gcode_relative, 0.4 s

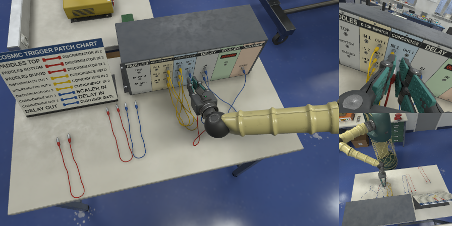R 894 -486 214, 86 -39 -34, -41 -91 0, 10. Camera 594 -68 989, 31 -31 -90, -67 -74 2

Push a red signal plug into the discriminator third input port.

G91 G1 X62.2 Y61.0 Z-0.2 A0.1 B0.1 C-2.3 S0.0
